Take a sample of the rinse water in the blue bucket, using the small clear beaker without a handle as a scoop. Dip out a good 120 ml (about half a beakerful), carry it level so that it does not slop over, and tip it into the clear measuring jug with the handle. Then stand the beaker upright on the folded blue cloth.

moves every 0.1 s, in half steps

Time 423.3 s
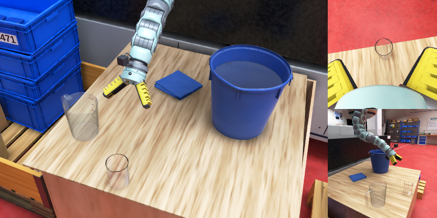C540 R476659440473564428406500535087e501611516

R500544500e500544500
R500542500e500544500
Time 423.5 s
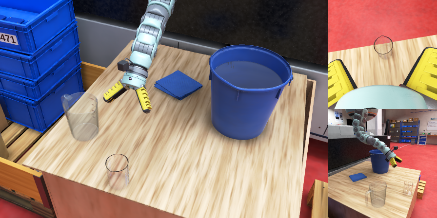C540 R476663440473564428406500535087e501616516

R500546500e500544500
R500544500e500544500
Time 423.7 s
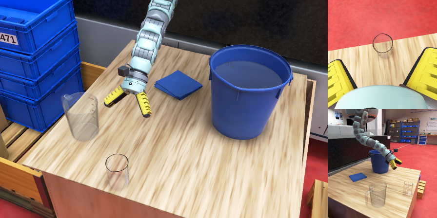C540 R476668440473564428406500535087e501620516

R500544500e500544500
R500544500e502544501
